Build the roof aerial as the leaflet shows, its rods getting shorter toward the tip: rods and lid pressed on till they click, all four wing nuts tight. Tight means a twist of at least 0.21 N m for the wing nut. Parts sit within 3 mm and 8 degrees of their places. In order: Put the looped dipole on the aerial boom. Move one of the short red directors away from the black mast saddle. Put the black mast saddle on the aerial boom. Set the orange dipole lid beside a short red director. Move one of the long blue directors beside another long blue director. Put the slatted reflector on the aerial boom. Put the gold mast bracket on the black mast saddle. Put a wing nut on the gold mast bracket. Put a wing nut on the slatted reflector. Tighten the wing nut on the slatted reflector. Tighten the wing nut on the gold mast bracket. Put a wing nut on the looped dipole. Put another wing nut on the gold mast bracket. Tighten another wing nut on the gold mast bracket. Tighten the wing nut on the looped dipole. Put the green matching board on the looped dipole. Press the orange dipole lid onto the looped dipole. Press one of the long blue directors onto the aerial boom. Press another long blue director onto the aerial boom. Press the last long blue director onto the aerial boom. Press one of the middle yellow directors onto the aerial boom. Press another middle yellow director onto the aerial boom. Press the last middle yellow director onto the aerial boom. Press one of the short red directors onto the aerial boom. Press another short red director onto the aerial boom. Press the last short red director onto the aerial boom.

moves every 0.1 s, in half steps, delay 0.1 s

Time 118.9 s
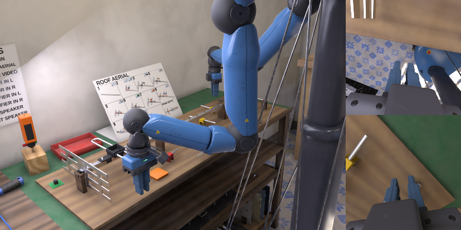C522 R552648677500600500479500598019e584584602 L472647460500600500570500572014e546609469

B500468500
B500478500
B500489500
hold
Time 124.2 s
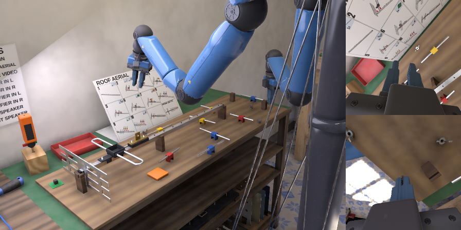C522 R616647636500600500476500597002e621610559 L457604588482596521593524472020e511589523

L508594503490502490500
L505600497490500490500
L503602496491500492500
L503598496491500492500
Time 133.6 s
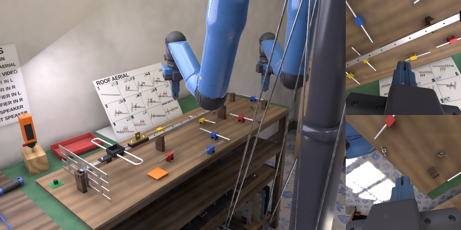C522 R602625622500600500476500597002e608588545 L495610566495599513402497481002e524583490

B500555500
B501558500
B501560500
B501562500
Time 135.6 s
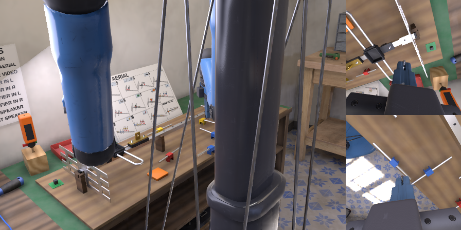C522 R529625546500600500476500597002e535588470 L422610490495599513402498481002e451583415

R490500498502490500500 L502512500496498499500
R475496494504478501500 L501528496490498496500
R452494486504462499500 L497548491489498494500
R433492478502446498500 L497562491489496494500
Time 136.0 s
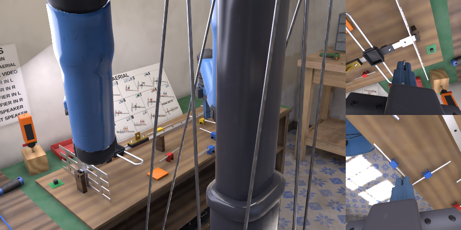C522 R527625546500600501469499595002e535588468 L422613491496600509402498480002e451583415

R413490473502430498500 L499570494489496496500
R400488471502418498500 L500566498490498496500
R394488469502412498500 L500550500
R392488469502412500500 L500530500
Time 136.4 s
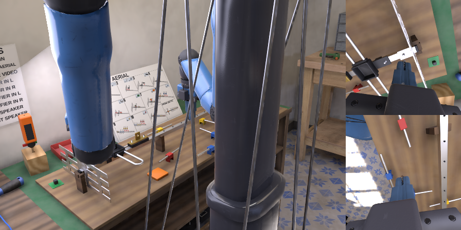C522 R509623540501600504426498567002e535588467 L422628489500600500402500478002e450583416

R392488467502412500500 L502514498
R390486465504410501500 L500504498500500500500
R388486467504410503500
R390488467502412502500
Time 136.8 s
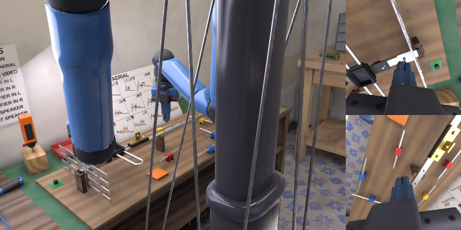C522 R485620533499600507400499505002e533588470 L422632489500600500402500478002e451583415

R396494470500416500500
R405502472496424497500
R427514477494440497500
R448526485494458497500
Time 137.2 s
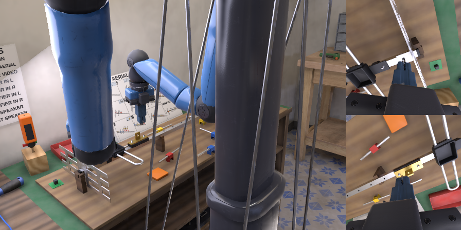C522 R462619526496600505417500445002e524586476 L422632489500600500402500478002e451583415

R469536493495476495500
R487538496495488495500
R496530499
R500520500
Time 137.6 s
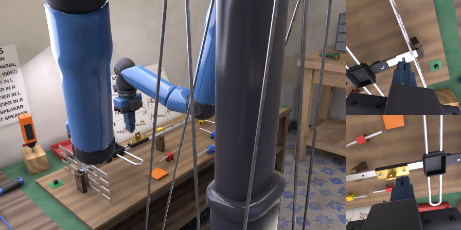C522 R454627524500600500431500428002e518585479 L422632489500600500402500478002e451583415

R500510500
hold
R500500500500500498500
hold
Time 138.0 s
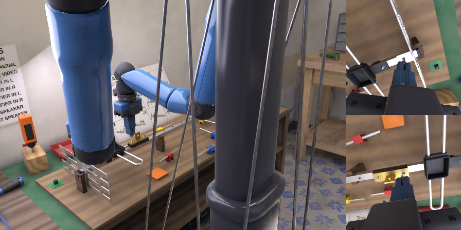C522 R454629524499600500431499428002e519585479 L422632489500600500402500478002e451583415

hold
hold
R502502498 L500502500
R503504496 L500504500
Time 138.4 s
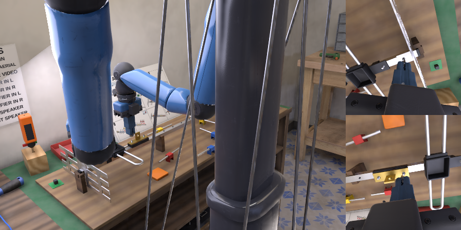C522 R454630524500600500431500428002e518585479 L422632489500600500402500478002e451583415

R501508496 L500506498
R500510498500498500500 L498508498
R500510498 L498510498
R500510500 L500510500
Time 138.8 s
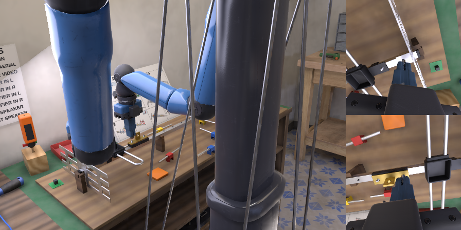C522 R454632523500600500431500427002e519585478 L421634489500600500402500478002e451583415

R500510500 L500508500
R500510500 L500508500
R500510500 L500510500
R500506500 L502510500
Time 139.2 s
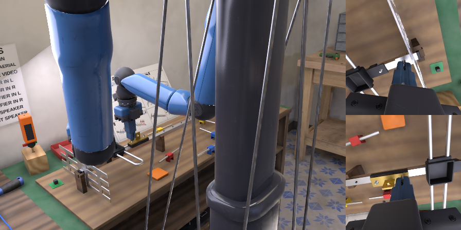C522 R454634524500600500431500427002e519586478 L421636489500600500402500478002e451583415

L500508500
L500506500
hold
hold
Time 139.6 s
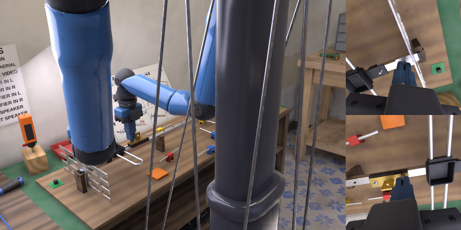C522 R454635523500600500431500427002e519586478 L422637489500600500402500478002e451583415

hold
L500504502
hold
L498504500
hold
L500504498
hold
L502504500
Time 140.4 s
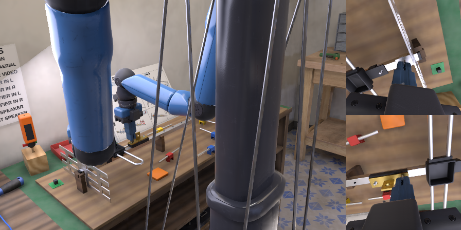C522 R454635523500600500431500427002e519586478 L422637489500600500402500478002e451583415

hold
L502504502
L500504502
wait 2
L500504500
R500500500
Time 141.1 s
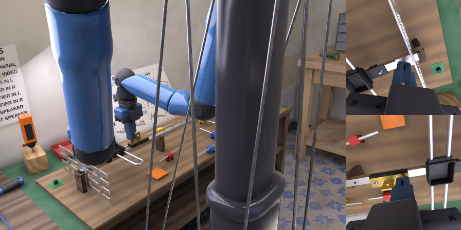C522 R454635523500600500431500427002e519586478 L422637489500600500402500478002e451583415

hold
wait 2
L498506502500498500500
hold
L496506499
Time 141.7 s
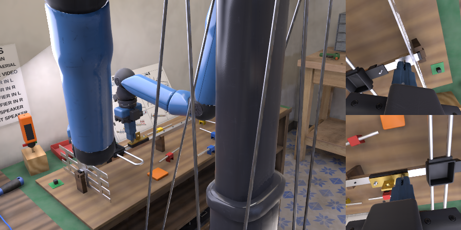C522 R454635523500600500431500427002e519586478 L422637489500600500403500478002e451583415

L496506497
L499506496
L503506496
L502506498
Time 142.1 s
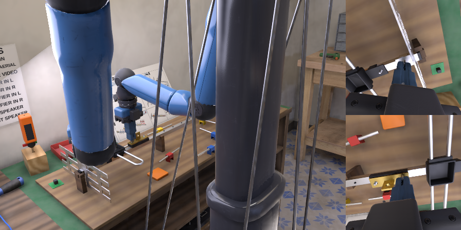C522 R454635524500600500431500427002e519586478 L422637489500600500403500477002e451583415

L504506501
L502506502
L499506504
L498506502
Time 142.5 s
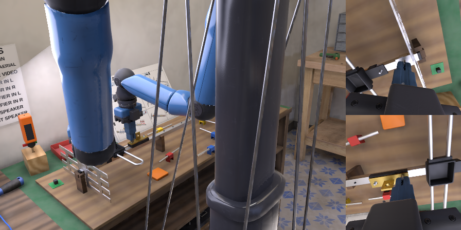C522 R454635523500600500431500427002e519586478 L422637489500600500403500477002e451583415

L496506501
L498506500
hold
L500506500
hold
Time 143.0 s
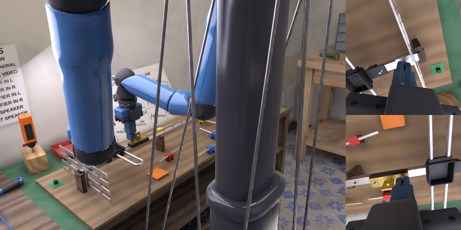C522 R454635523500600500431500427002e519586478 L422637489500600500403500477002e451583415

hold
L500508500
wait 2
R500500500 L498506500
L500506502
L502506500
L502504498
L500506498
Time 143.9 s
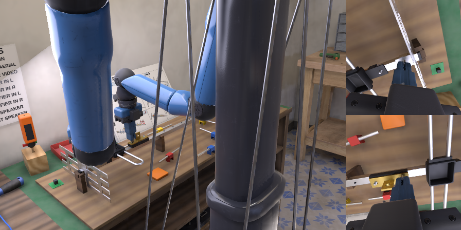C522 R454635523500600500431500427002e519586478 L422637489500600500403500477002e451583415

hold
L498506498
hold
L496504497
L496506499
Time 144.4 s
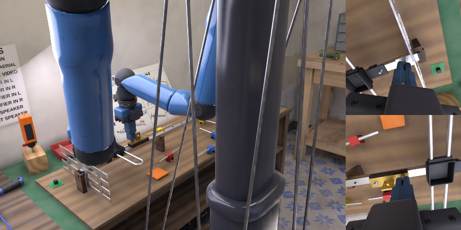C522 R454635523500600500431500427002e519586478 L422637489500600500403500477002e451583415

hold
L496506501
L497506504
hold
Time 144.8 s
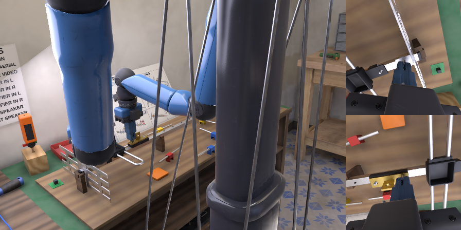C522 R454635523500600500431500427002e519586478 L422637489500600500403500477002e451583415

hold
L499504504
L501504504
L504506503
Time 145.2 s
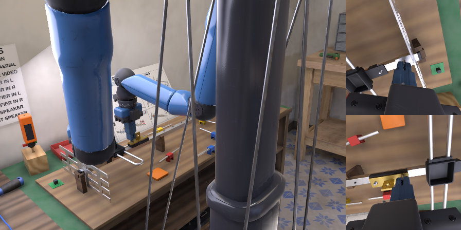C522 R454635523500600500431500427002e519586478 L422637489500600500403500477002e451583415

hold
L504504501
L506504501
L506506499
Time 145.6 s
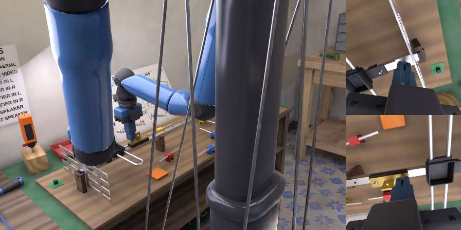C522 R454635523500600500431500427002e519586478 L422637489499600500403499477002e451583415

L505506497
hold
L503504494
L503506492
L501506492
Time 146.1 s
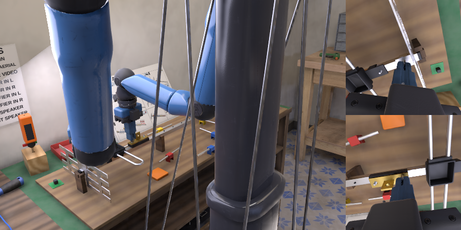C522 R454635523500600500431500427002e519586478 L422637489499600501403499477002e451584414

L499506494
L497506491
L495508491
L495508493
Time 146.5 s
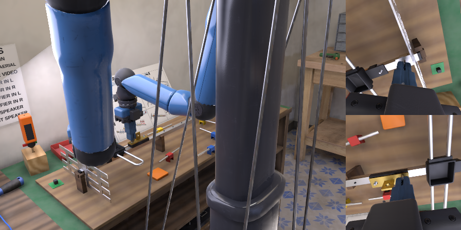C522 R454635524500600500431500427002e519586478 L422637489500600501403500477002e451584414

L493508493
L491508494
hold
L490506498
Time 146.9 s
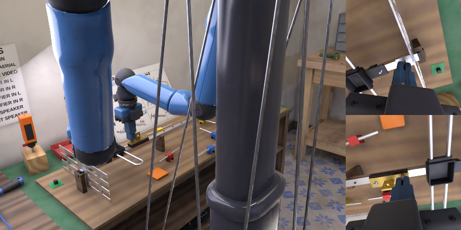C522 R454635523499600500431499427002e519586478 L422637489501600501403501477002e451583415

L492506499
L496506499
L498506500
L500506500500498502500
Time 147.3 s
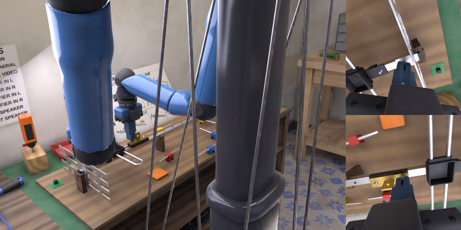C522 R454635523500600500431500427002e519586478 L421637489501600500403501477002e451583415

L502506500
L504506501
hold
L504506499
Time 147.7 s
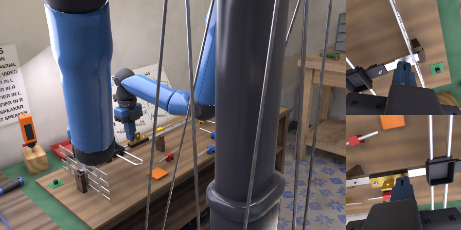C522 R454635523500600500431500427002e519586478 L422637489499600500403499477002e451583415

L504506501
L504506503
L506506503
L508504503
hold
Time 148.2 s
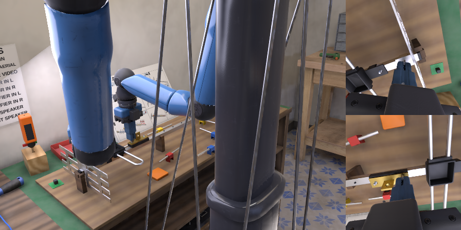C522 R454635523500600500431500427002e519586478 L422637489499600500403499477002e451583415

L508506503500502498500
L510506504
hold
R502500500500500500500 L502500500500500500500
hold
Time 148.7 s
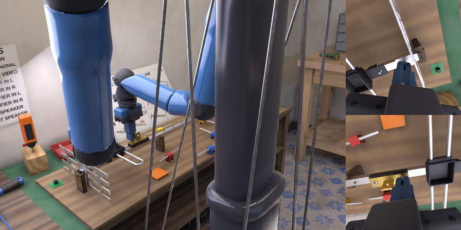C522 R454635523501600500431501427002e519586478 L422637489499600500403499477002e451583415

hold
L502500502
hold
L500500500
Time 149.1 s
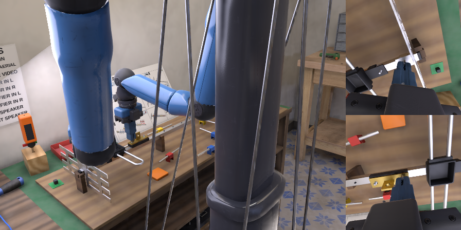C522 R454635523500600500431501427002e519586478 L422637489499600500403499477002e451583415

hold
hold
hold
L500500500500500500514
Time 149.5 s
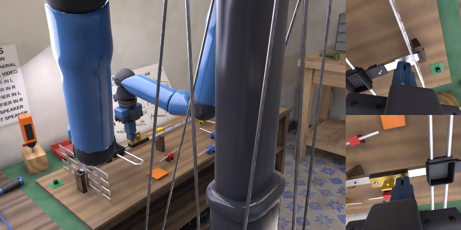C522 R454635524500600500431500427002e519586478 L422637489499600500403499477002e451583415

L500500500500500500505
hold
hold
hold
hold
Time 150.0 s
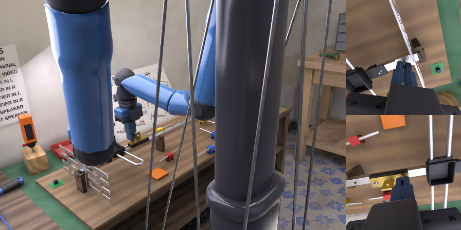C522 R454635524500600500431500427002e519586478 L422637489499600500403499477005e451583415

hold
hold
hold
L502498500
R500500500 L504498501
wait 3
L500502500
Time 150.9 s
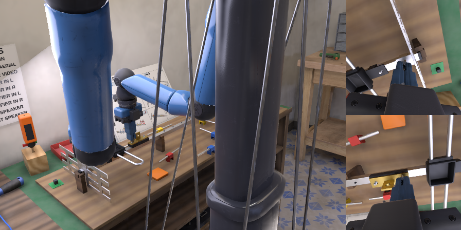C522 R454635524501600500431501427002e519586478 L422637489499600500403499477005e451583415

L500504500500500498500
hold
L498502500500502498500
hold
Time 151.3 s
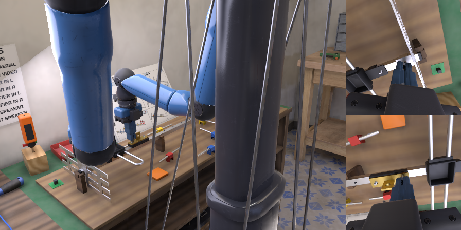C522 R454635524500600500431501427002e519586478 L422637489500600500403500477005e451583415

hold
L502500500500500500495
hold
L500500500
hold
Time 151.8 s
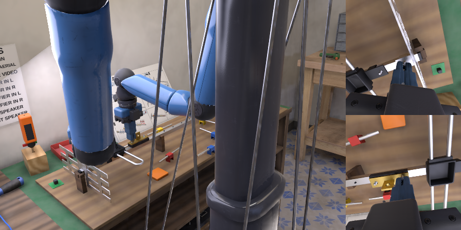C522 R454635524501600500431501427002e519586478 L422638489500600500402500478004e451583415

hold
hold
R502498498500530500514 L498498498500530500505
R502496498500564500505 L498496498500564500500
R502496498500590500500 L498496498500590500500
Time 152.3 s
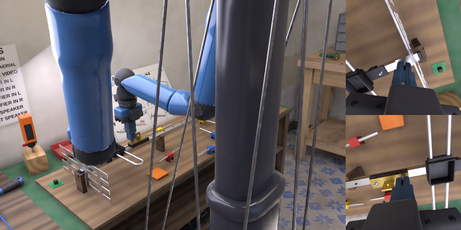C522 R454635524500600500425500434002e519586478 L422638489500600500401500487002e451583415

R502498498500608500500 L498496498500606500500
R502500498500614500500 L500498498500614502497
R502502498500614500500 L500498500500614502500
R502500498500614500500 L500500502500614500500
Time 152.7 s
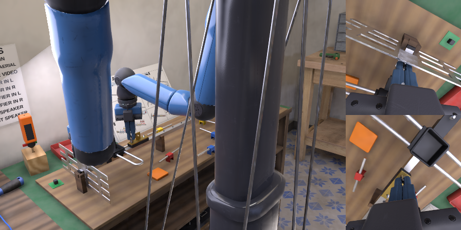C522 R455634523500600500400500505005e520586478 L422637489500600500419500559005e451583415

R500500498500614500497 L500500502500614500508
R500500500500614500500 L500500500500616500500
R500500500500614500504 L500500500500614500500
R500500500500614500500 L500500500500614500500
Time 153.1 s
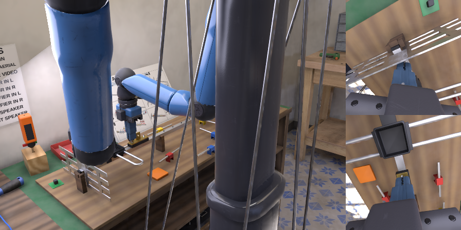C522 R455634523500600500440500580002e520586478 L422637489500600500494500600003e451583415

R500500500500614500500 L500500500500614500500
R500500502500616500500 L500500500500614500500
R500500502500616500500 L500500500500616500500
R500500502500614500500 L500500500500616500500
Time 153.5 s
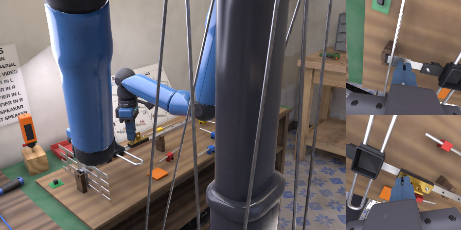C522 R455634523500600500523500597003e520586478 L421637489500600500573500569004e451583415

R500500502502614500500 L500500500500614500500
R500500502502614500500 L500500500500614500500
R502500502500614500500 L500500500500614500500
R502500502500616500500 L500500500500614500500
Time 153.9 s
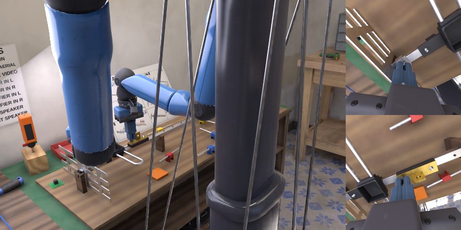C522 R455634523500600500589500545003e520586478 L421637489500600500599500487004e451583415

R502500502502616500500 L500500500500614502500
R502500502502614500500 L500500500500614502500
R500500500500614500500 L500500500500616500500
R498500498500614500500 L500500500500616500500
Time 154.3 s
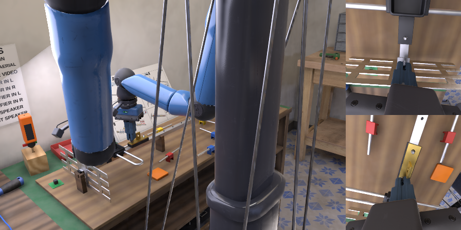C522 R455635523500600500592500460003e520586478 L421638489500600500554500416004e451583415

R496500497500614500500 L502500500500614500500
R494500499502614500500 L502500500500614500500
R491500503502614500500 L500500500500614500500
R493500505502616500500 L500500500500614500500
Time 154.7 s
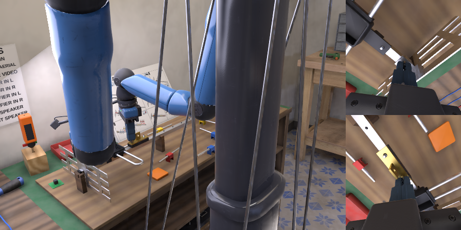C522 R454635523501600500528500404003e519586478 L422638489500600500470500405004e451583415

R495498507500608500500 L500500500500606500500
R497500506500566502500 L500500500500566500500
L500500500500522500500
hold
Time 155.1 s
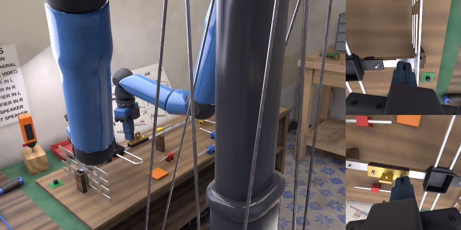C522 R453635524500600500457500410003e518585479 L421638489500600500414500448004e451583415

hold
R502500500500500500516 L500500500500500500516
hold
hold
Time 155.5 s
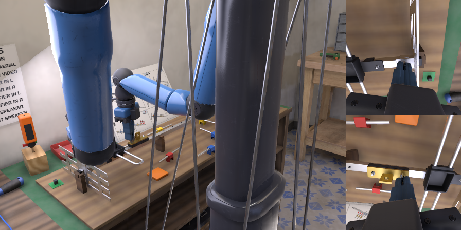C522 R453635524500600500456500410004e518585479 L421638489500600500414500450005e451583415

hold
hold
hold
R500486500 L502480500
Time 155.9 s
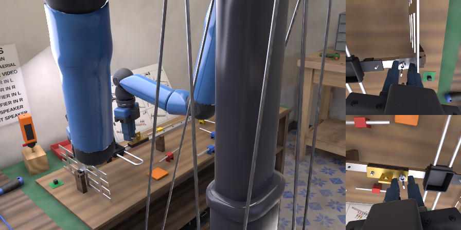C522 R453635524500600500456500410019e518585479 L421638489500600500414500450019e451583415

R500462500 L502448500
R500460500500474498500 L500444500500474500500
R502480500500426498500 L500472500500426500500
R500494500500394500500 L500494500500394500500
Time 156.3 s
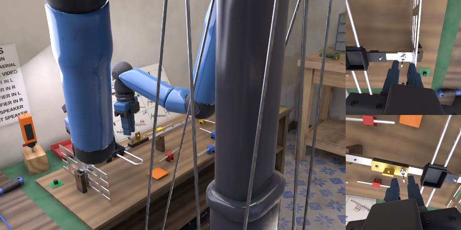C522 R453629524501600500471500404019e517585479 L422629489500600500423500436019e450583416

R500500500500386500500 L500500500500386500500
R500500500500384500500 L500500500500384500500
R502500498498384500500 L500500500500384500500
R502500498498384500500 L500500500500384500500
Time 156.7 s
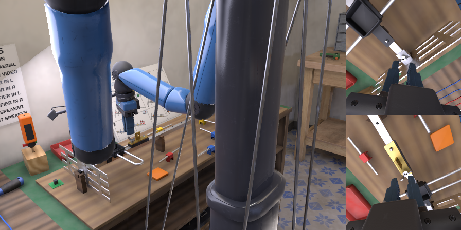C522 R453628524500600500555500417019e517585479 L421629489500600500500500400019e450583416

R502500500500384500500 L500500500500384500500
R500500500500384500500 L500500500500384500500
R500500498500384500500 L500500500500384500500
R500498498500384500500 L500500500500384500500
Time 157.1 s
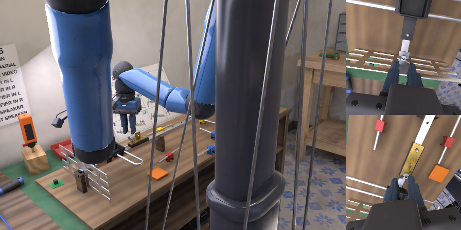C522 R453629524500600500600500490019e518585479 L421629489500600500577500437019e450583416

R502498498500384498500 L500500502500384500500
R502500500500384498500 L500498502500384500500
R500500500498384500500 L500498500500384500500
R500500500498384500500 L502500500500384500500
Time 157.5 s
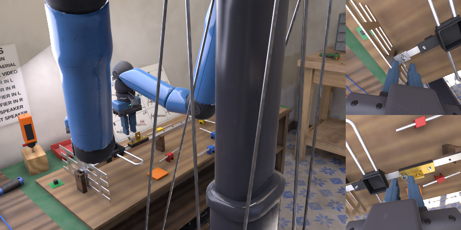C522 R453628524500600500570499571019e518585479 L421629489500600500598500521019e450583416

R502500498500384500500 L502500500500384500500
R502500498500384500500 L500500500500384500500
R500498500500384500500 L500500500500384500500
R500498500500384500500 L500500500500384500500
